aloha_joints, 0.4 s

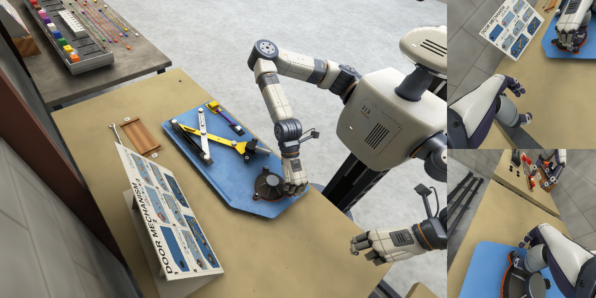R joints 105 33 -109 115 98 -34 -2, 437 28 69, 1 7 -100, 16 98 7, 14, tips 15 26 125, 15 67 125, 6 43 74, -10 40 66, -22 39 59. L joints 58 87 -37 131 90 -71 21, 421 299 162, 0 -1 -100, -91 42 0, 47, tips 15 -16 124, 24 -78 125, 6 -78 125, -10 -41 66, -21 -39 60. Torso joints 616. Base. Camera 901 301 826, -32 -55 -77, -89 44 6
[1.007, 1.511, -0.653, 2.294, 1.565, -1.246, 0.367, 0.48, 0.015, -0.016, 0.124, 0.024, -0.078, 0.125, 0.006, -0.078, 0.125, -0.010, -0.041, 0.066, -0.021, -0.039, 0.060, 1.826, 0.568, -1.898, 2.009, 1.713, -0.597, -0.032, 0.14, 0.015, 0.026, 0.125, 0.015, 0.067, 0.125, 0.006, 0.043, 0.074, -0.010, 0.040, 0.066, -0.022, 0.039, 0.059, 0.616, 0.000, 0.000, 0.000]

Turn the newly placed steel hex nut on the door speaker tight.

[1.006, 1.513, -0.654, 2.294, 1.566, -1.244, 0.366, 0.48, 0.015, -0.016, 0.124, 0.024, -0.078, 0.125, 0.006, -0.078, 0.125, -0.010, -0.041, 0.066, -0.021, -0.039, 0.060, 1.779, 0.572, -1.857, 1.979, 1.803, -0.639, -0.204, 0.14, 0.015, 0.026, 0.125, 0.015, 0.067, 0.125, 0.006, 0.043, 0.074, -0.010, 0.040, 0.066, -0.021, 0.039, 0.058, 0.616, 0.000, 0.000, 0.000]
